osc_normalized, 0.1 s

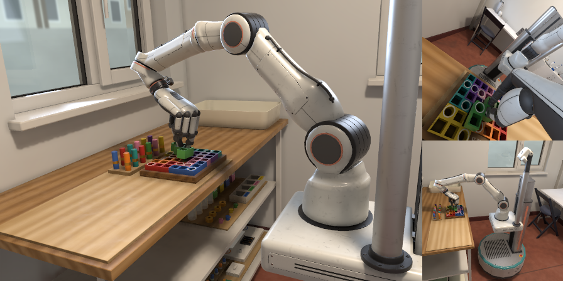R 571 -149 87, 2 8 -100, -100 4 -2, 0, tips 21 54 176, 23 77 178, 9 64 89, -14 61 80, -31 59 72. Base. Camera -63 840 426, 46 -85 -27, -89 -46 -5

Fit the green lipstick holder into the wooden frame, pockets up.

[-0.002, 0.003, -0.015, -0.006, 0.003, -0.001, 1.00, 0.000, 0.000, 0.000, 0.000, 0.000, 0.000, 0.000, 0.000, 0.000, 0.000, 0.000, 0.000, 0.000, 0.000, 0.000, 0.000, 0.000, 0.000]
